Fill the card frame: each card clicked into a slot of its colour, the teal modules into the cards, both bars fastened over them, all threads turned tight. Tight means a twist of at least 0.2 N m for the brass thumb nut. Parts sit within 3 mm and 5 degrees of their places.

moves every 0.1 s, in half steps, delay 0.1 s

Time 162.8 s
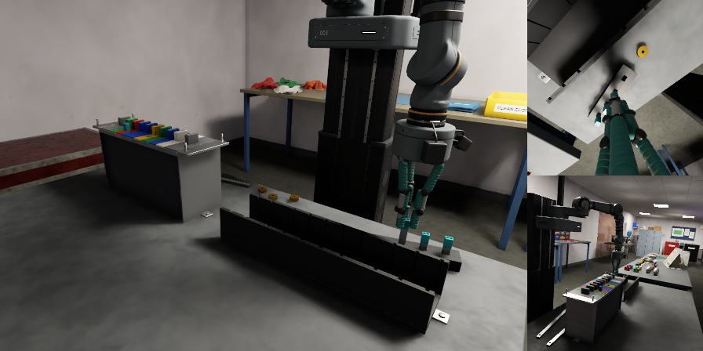C521 R575577400500600499419501558015e569444417

R499398502
R499392502
R500392500
R494394504
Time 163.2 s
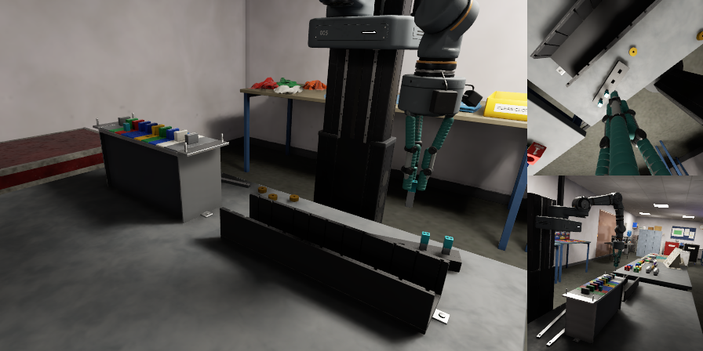C521 R575557400500600499419501558014e568429421

R484398510
R456420525502502501500
R429446541502506501500
R413474551503506499500
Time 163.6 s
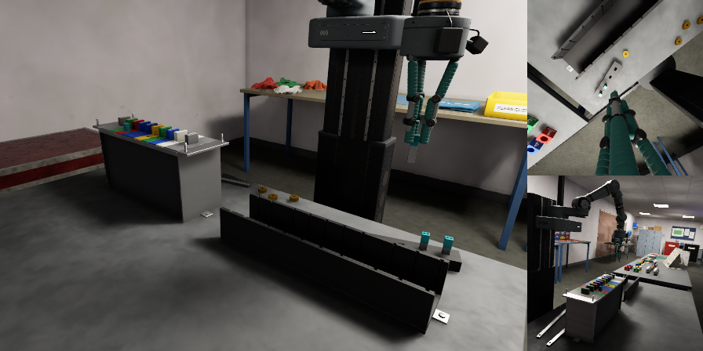C521 R569534404500600499419501559014e558408433

R407492554503506499500
R405500554
R407500554502504501500e428488534
R406500556502506501500
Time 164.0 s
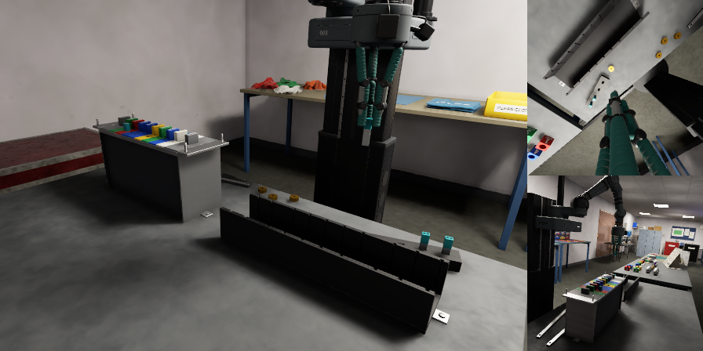C521 R551532413501600499421501562014e546405438

R406500556500506500500
R406500556500506500500
R407500554502506501500
R407500554502506501500
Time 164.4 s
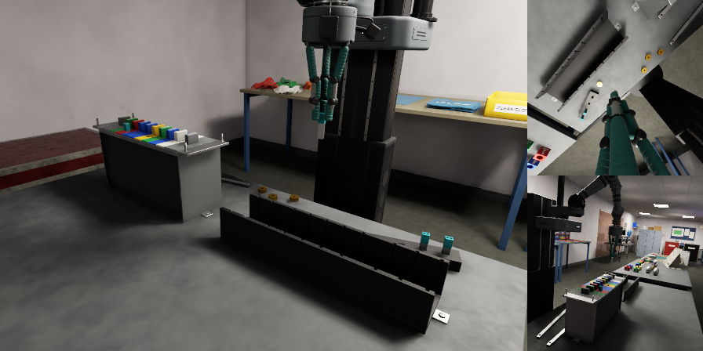C521 R527532427501600499424501565014e526403447

R407500554
R407500554500504500500
R407500554500506500500
R407500554501506503500
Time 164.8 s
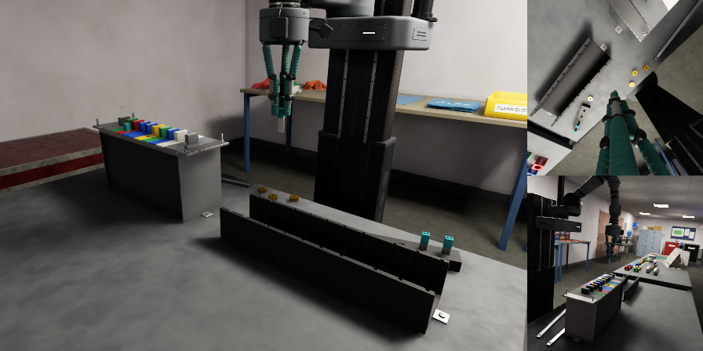C521 R506532438501600500427501568014e509402457

R407500554501506503500
R407500554500506500500
R407500554500504500500
R404500555501504503500
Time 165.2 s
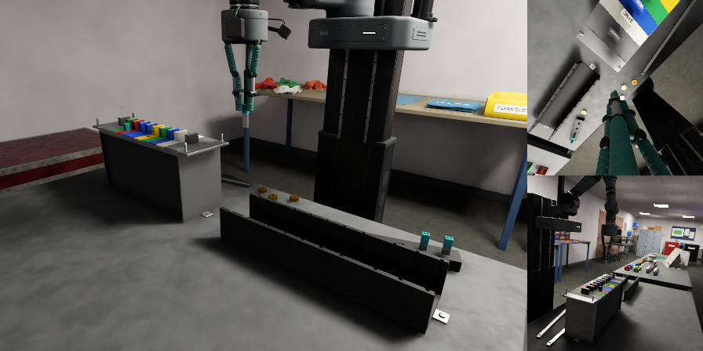C521 R488532449501600500429501571014e498403466

R405500554501506503500
R407502553500506500500
R407502554500506500500
R405500554501506503500
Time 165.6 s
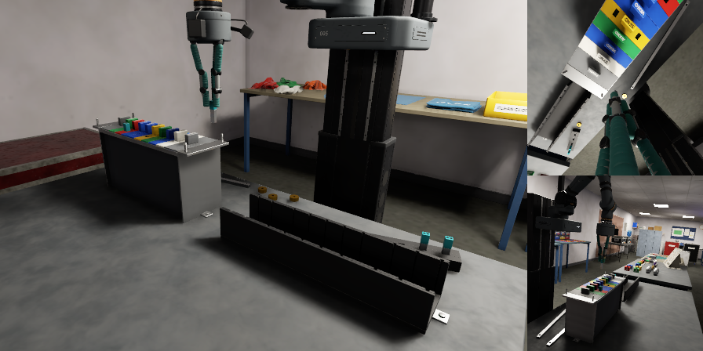C521 R467532460501600500432501573014e485406478

R405500554501504503500
R407500553501504503500
R407500554499506502500
R405500554499506502500
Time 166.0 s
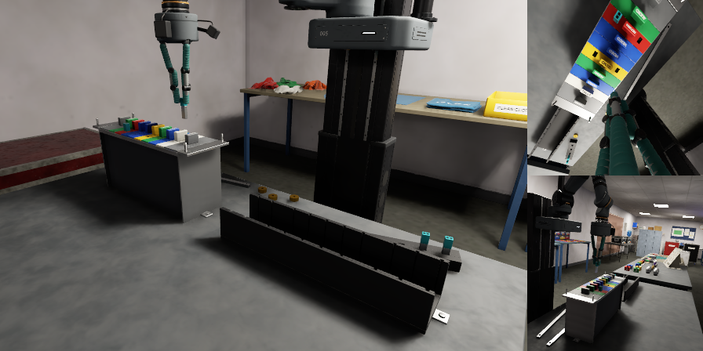C521 R446532472501600500435501576014e474410489

R405502554499504502500
R414504549501504503500
R426508542501504503500
R452518525501504503500
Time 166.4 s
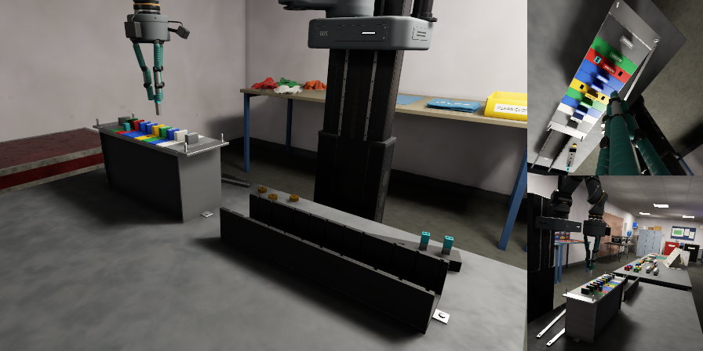C521 R423533485501600500438501578014e463420499

R475526515
R491522505
R498512499
hold
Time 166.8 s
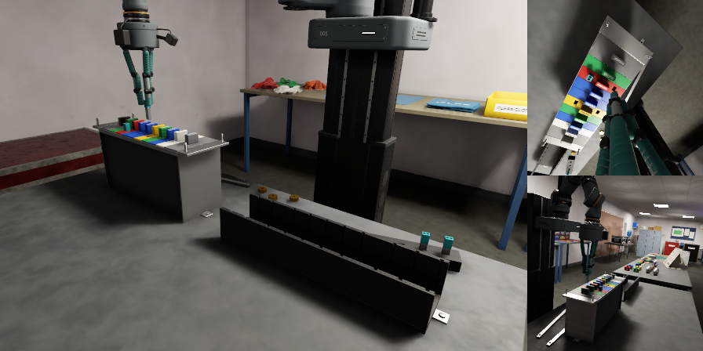C521 R418537487500600500439500579014e460425500

R501502498
R500502500
hold
hold
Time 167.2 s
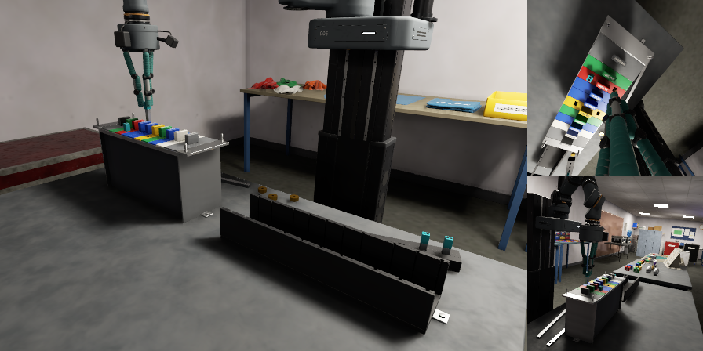C521 R418538487500600500439500579014e460425500

hold
R499512502
R499524502500498500500
R499524502
R500518500
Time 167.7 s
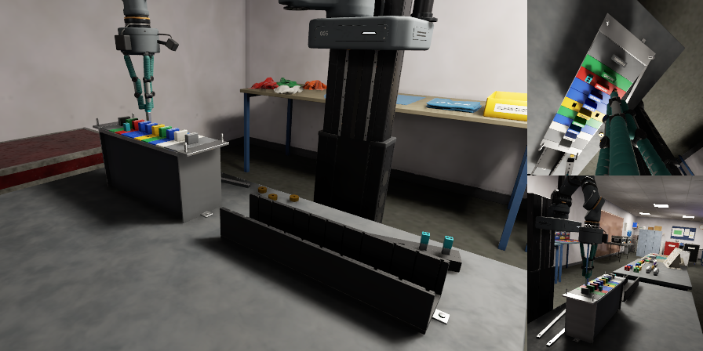C521 R418541488500600500438500579014e459428500

R500514500
R500512500
R500508500
hold
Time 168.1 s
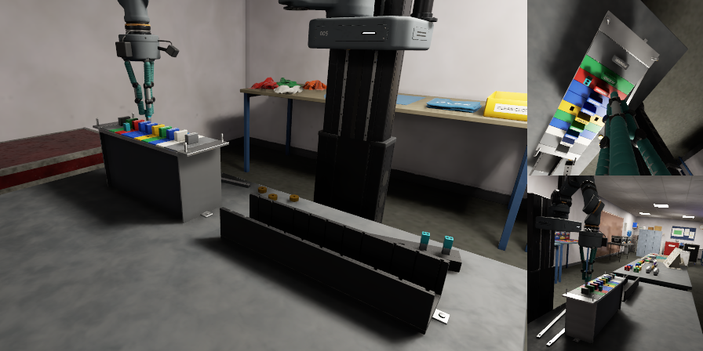C521 R418544488500600500438500579014e458429500

hold
R500510500
R500520500
R500518500500496500500
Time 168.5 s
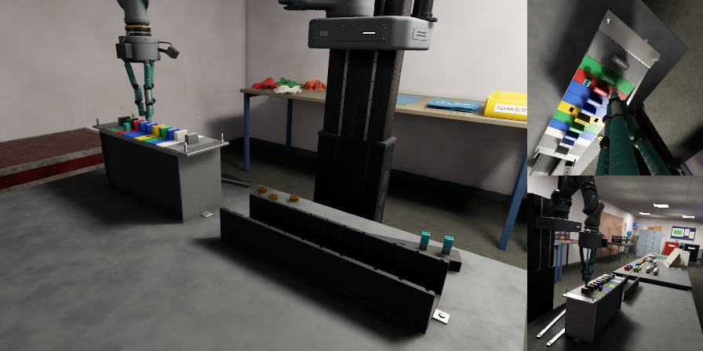C521 R418546488500600500438500579014e458431499

R500512500500494500500
R500504500500494500500
R500504500500494500500
hold
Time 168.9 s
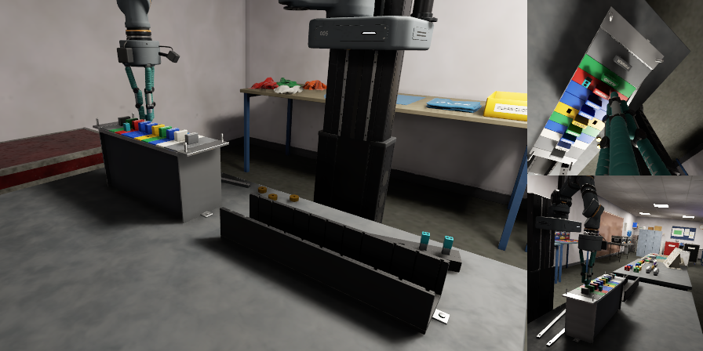C521 R418547488500600500436500576014e458432499

hold
hold
R500504500500500500490
hold
hold
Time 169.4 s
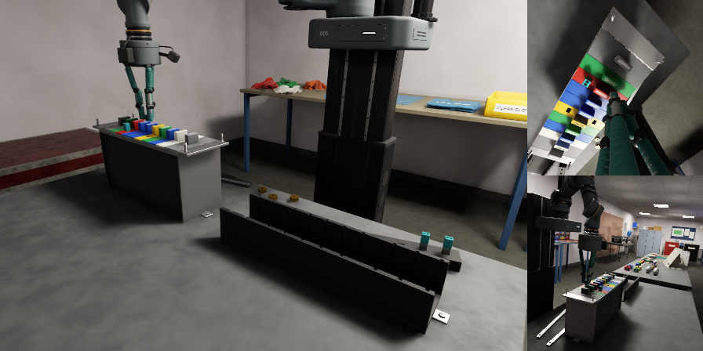C521 R418547488500600500435500576014e458432499

hold
R500508500
R500516500
R500518500
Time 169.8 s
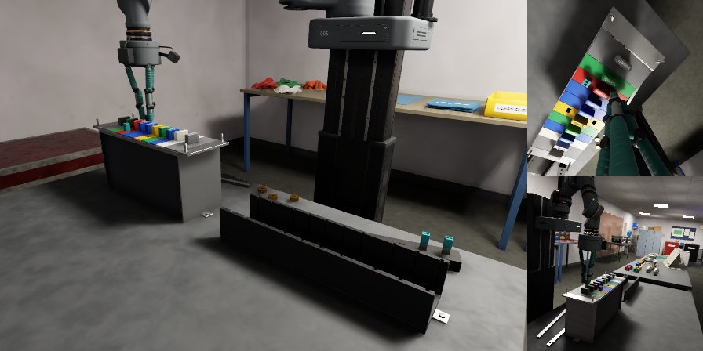C521 R418548488500600500434500576014e458432499

hold
hold
hold
hold
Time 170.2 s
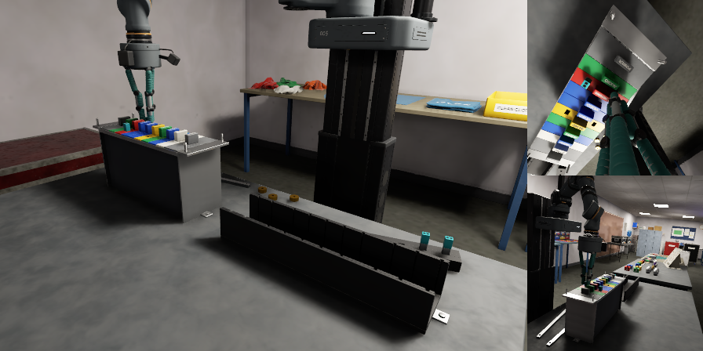C521 R418549488500600500434500576014e457433499

R501514498
R500522500
R500526500
R500524500
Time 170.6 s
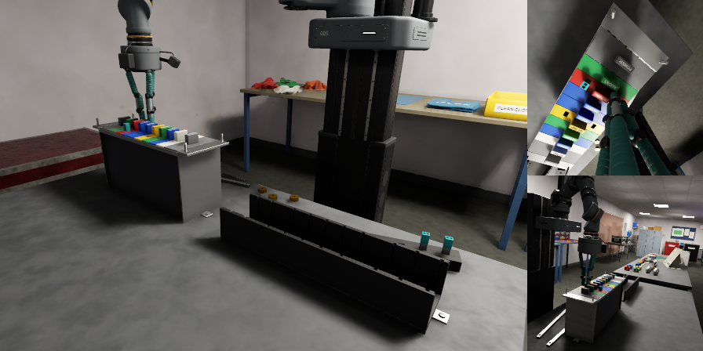C521 R418551488500600500434500576014e457435499

R500524500
hold
hold
R500510500
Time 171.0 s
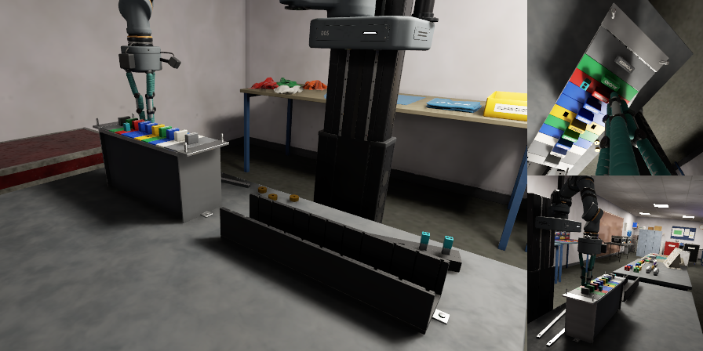C521 R418551488499600500434499575014e457435499

R500500500
R500496500
hold
hold
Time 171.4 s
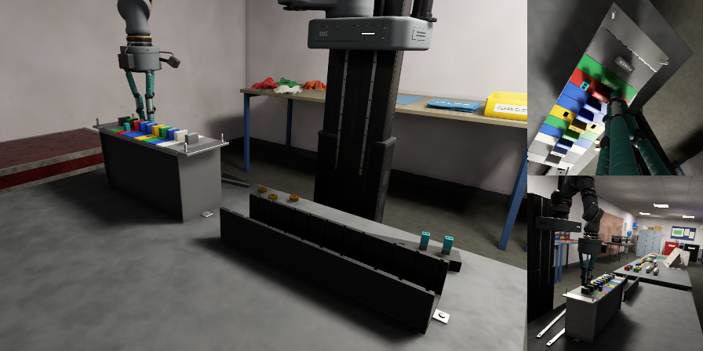C521 R418551488500600500434500576014e457434499

R502496501500500500510
R500496500500500500507
R500498500
hold
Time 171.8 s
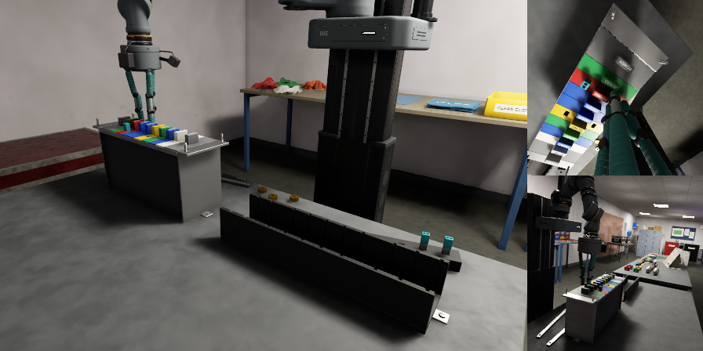C521 R418550488500600500434500576021e457434499

R500488500
R500464500
R518452491500498500514
R548458475501494498500
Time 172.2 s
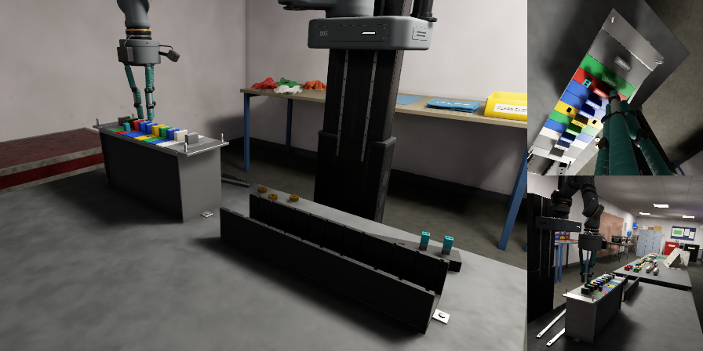C521 R418545488499600500434500575021e458431500

R574474458501490498500
R585490448500488500500
R591498447500488500500
R594500448501490498500e538476459
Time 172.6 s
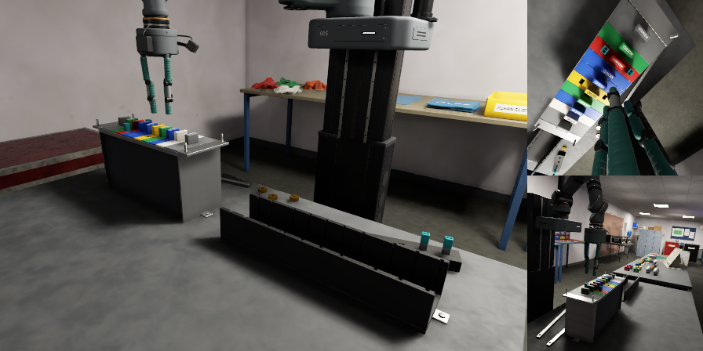C521 R435541478499600500429499570035e465420494

R594500448499490497500e538480459
R594500450499488497500
R594500448501488498500
R595500446501488498500
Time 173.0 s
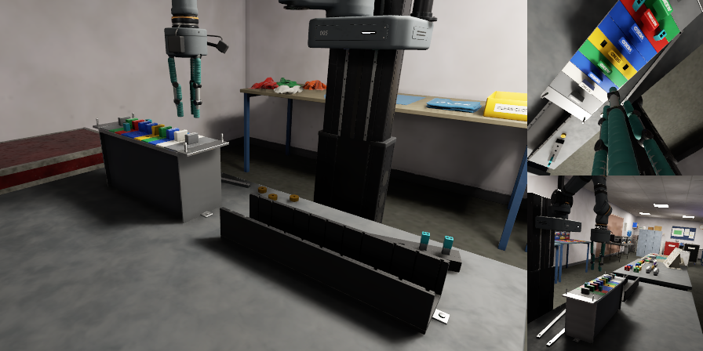C521 R458541466499600500422499563035e477413480

R593500447499488497500
R592500449499488497500
R594500448501488498500
R593500447501488498500
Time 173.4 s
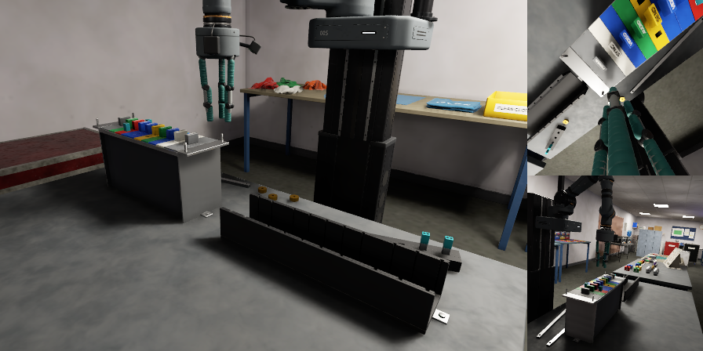C521 R479541455500600500417500556035e489410467

R593500446500488500500
R593500447500488500500
R592498449501488498500e572498457
R594500450501488498500e576502464
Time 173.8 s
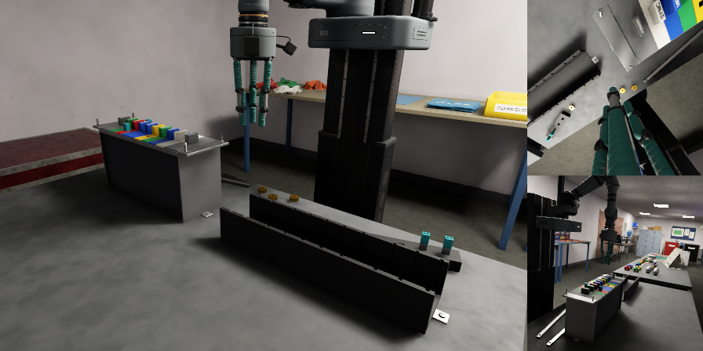C521 R500540443500600500412500548035e504409455

R594500448500488500500
R593500446500488500500
R592500445500488500500
R593500446498490499500
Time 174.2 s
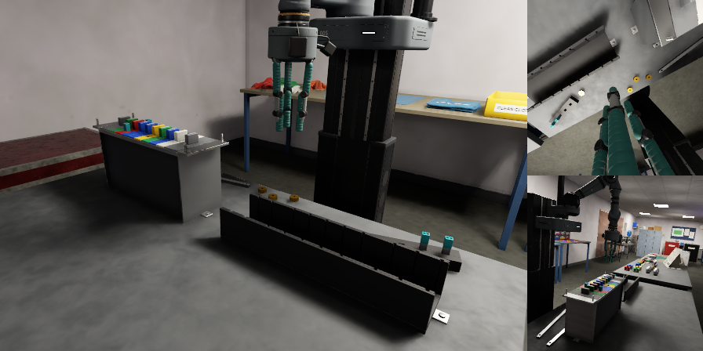C521 R518540433500600500409499541035e518409447

R593500447498490499500
R593500447500488500500
R593500447500488500500
R593500446499488497500
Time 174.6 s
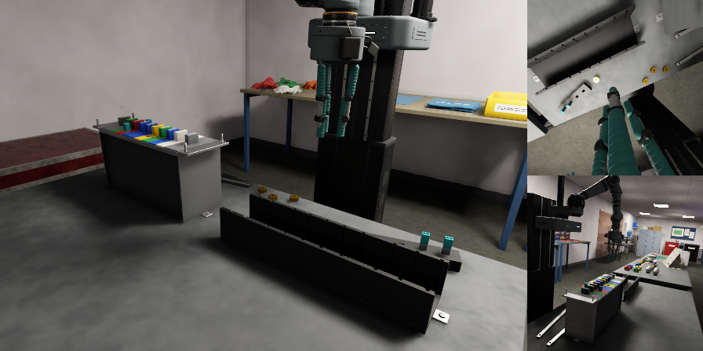C521 R539540422499600500406499533035e535410439

R593500447499488497500
R593500447498488499500
R593500447500488500500
R593500447500488500500
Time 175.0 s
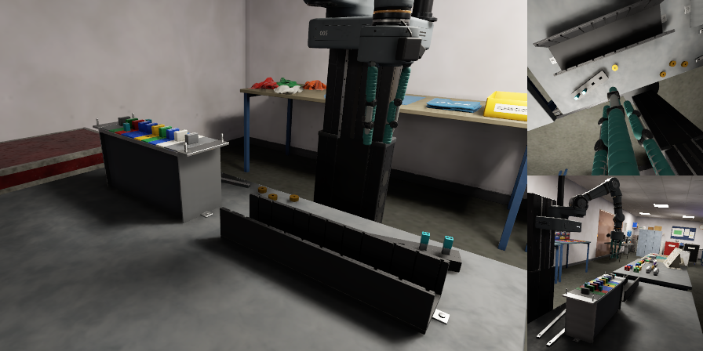C521 R560540411500600500403500524035e551412434

R591506447498488499500
R590516448498486499500
R575540456498488499500
R553570470
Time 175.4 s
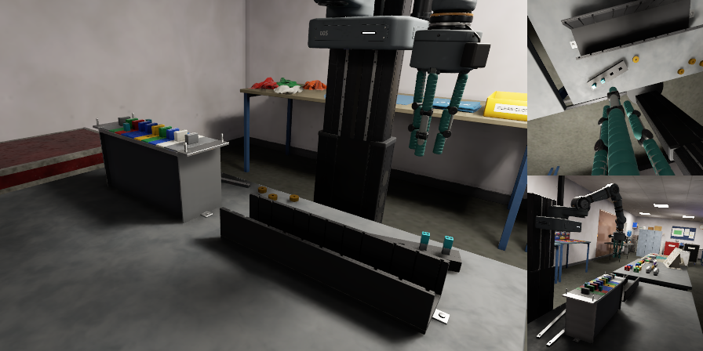C521 R582545399500600501401500514035e570421427

R528594483
R510604494
R498598499
R497586501
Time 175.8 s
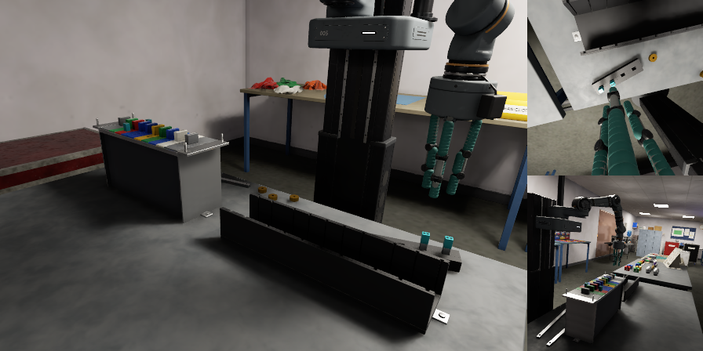C521 R586563397500600501401499513035e575435421

R497566501
R497546501
R498526499
R500512500
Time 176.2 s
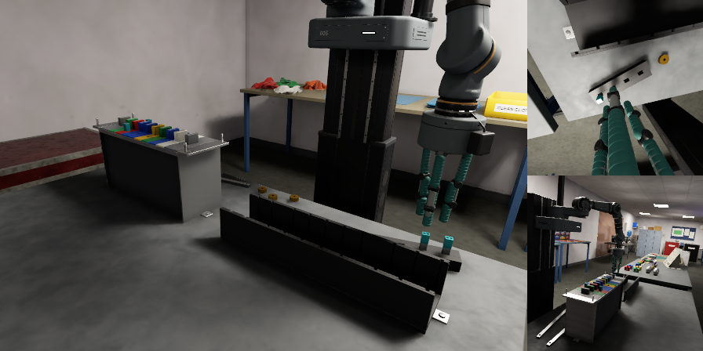C521 R585576397500600500401500514035e576448418

R500504500
hold
hold
R500514500500500500491
R500528500
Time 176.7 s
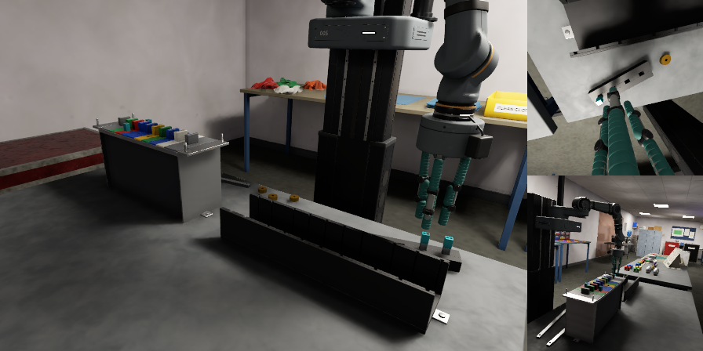C521 R585577397500600500401500513035e576449418

R500532500
R501530498
R500528500
R499524502
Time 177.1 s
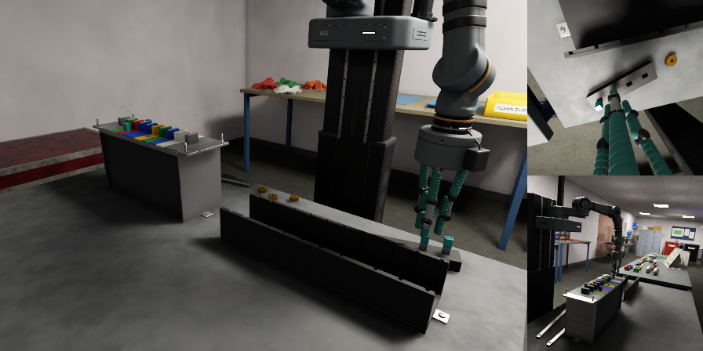C521 R586584397500600500401500513026e576456418

R500514500
hold
hold
R500500500500500500486
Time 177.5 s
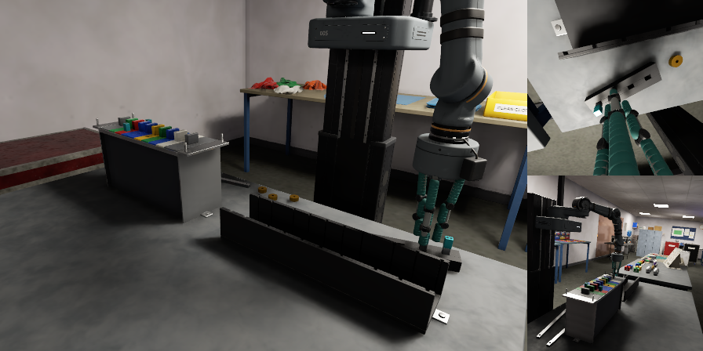C521 R586587397500600500401500513026e576459417

R500500500
hold
hold
hold
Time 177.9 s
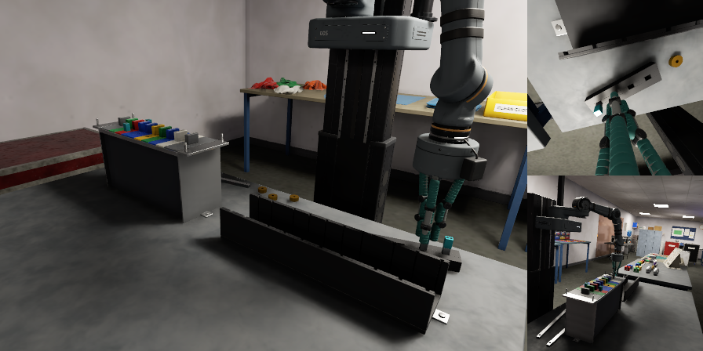C521 R586587397500600500401500514015e576459417

hold
R500496500500500500496
R500480500
R500458500
R500438500
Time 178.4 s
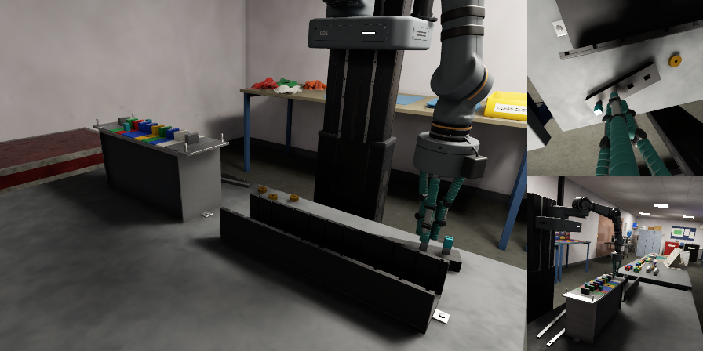C521 R586585397500600500401500514014e576457418

R500422500
R500406500
R500394500
R497390501
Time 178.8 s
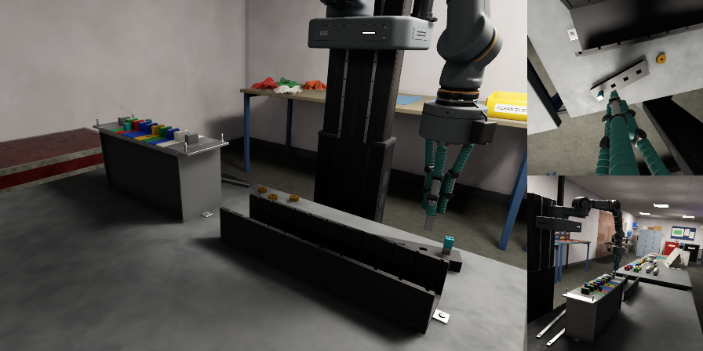C521 R586568396500600499401501513014e575441420

R497390501
R491392505
R480398510
R449422522502502501500
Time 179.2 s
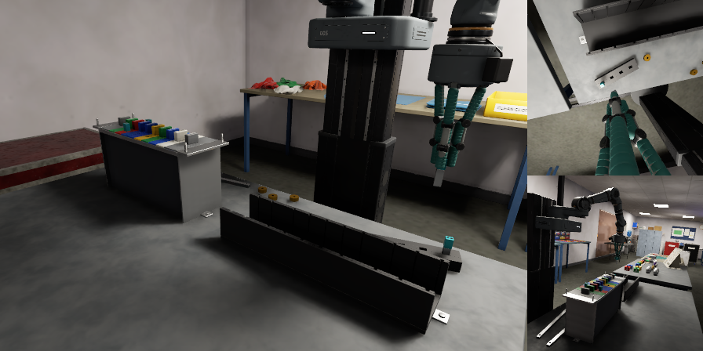C521 R585544397500600499401501513014e571421427

R420450532502504501500
R403476539503506499500
R397492543503506499500
R397500543502506501500
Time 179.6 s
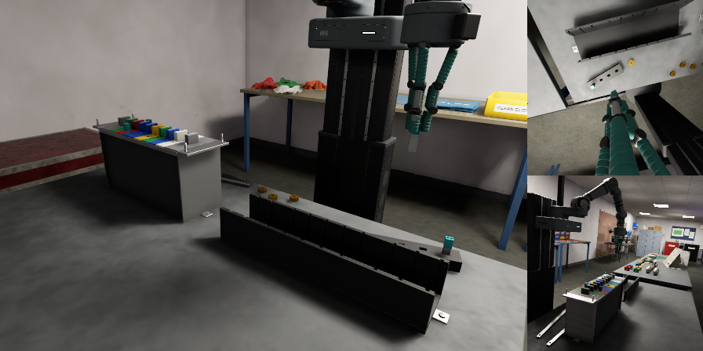C521 R567532404501600499401501517014e555408436

R398500544502506501500
R398500544502506501500
R397500543502506501500
R397500543502506501500
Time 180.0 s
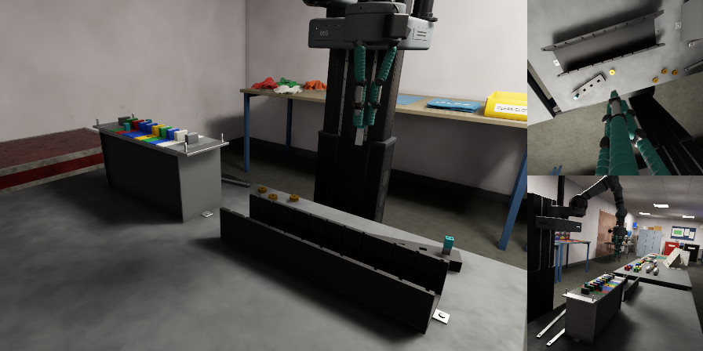C521 R547532412501600500402501520014e542406439

R398500544500506500500
R398500544499506502500
R398500544
R399500542502504501500
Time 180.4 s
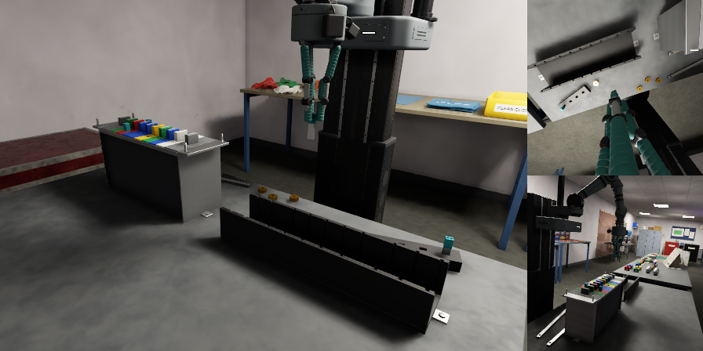C521 R521532422501600499403501525014e522404448

R397500543502506501500
R397500543500506500500
R397500541499506502500
R398500544501506503500
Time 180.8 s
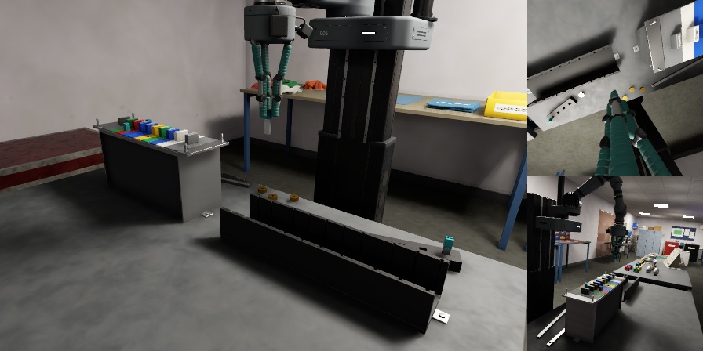C521 R501532430501600500404501528014e509405454

R399500542502506501500
R397502541500506500500
R397502543499506502500
R397500543499506502500
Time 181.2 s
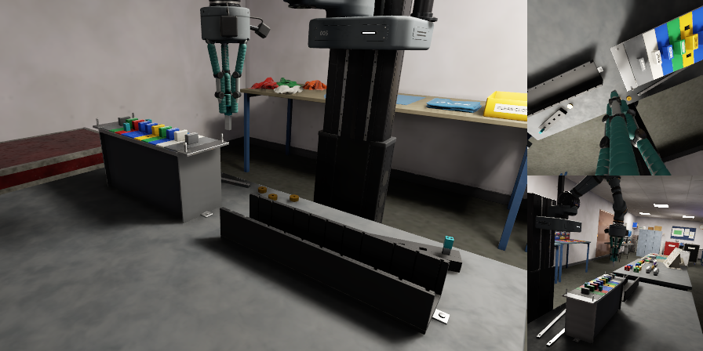C521 R478532439501600500405501532014e494407463

R397500541501506503500
R397500541501506503500
R399500542499506502500
R397500543499504502500
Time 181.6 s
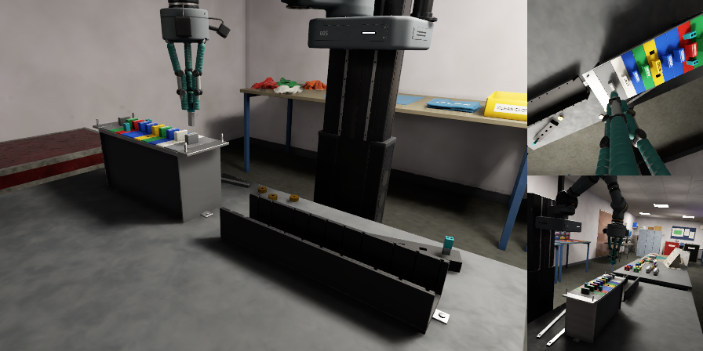C521 R455532448501600500407501537014e481412472

R399502542499506502500
R406504537501506503500
R418508531501504503500
R446518520
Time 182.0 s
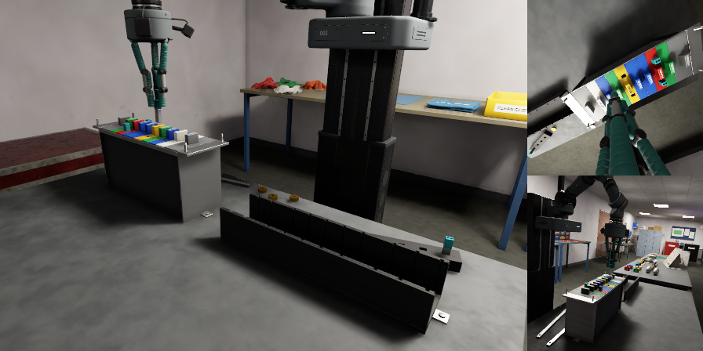C521 R431532458501600500409501540014e468422481

R472526511499502502500
R491520505
R499512502
R501506498
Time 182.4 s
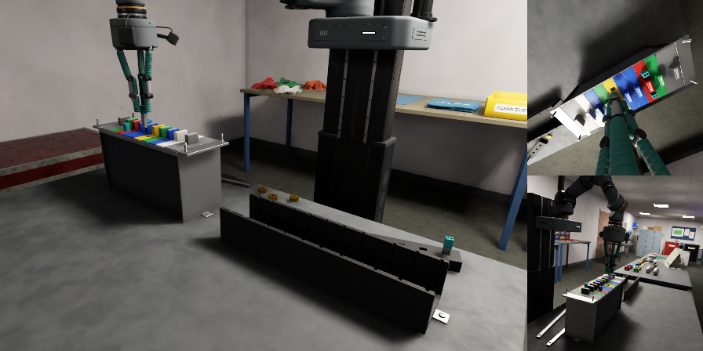C521 R426537460500600500409500542014e466426482

hold
hold
hold
hold
R503514499500498500500
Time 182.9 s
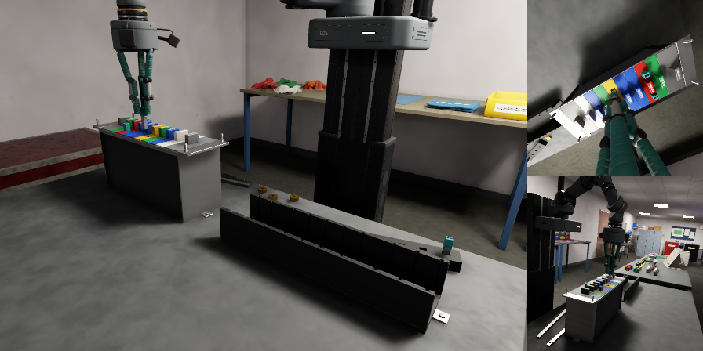C521 R426537460500600500409500542014e466426482

R504526500500496500500
R504526500
R503520499
R502518501
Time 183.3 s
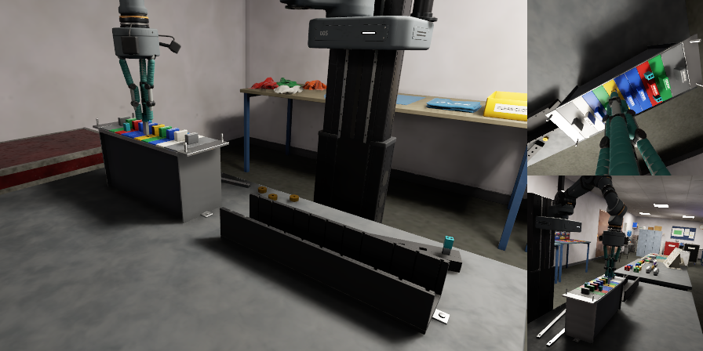C521 R426542460500600500408500540014e465428481

R500516500
hold
hold
R501500498
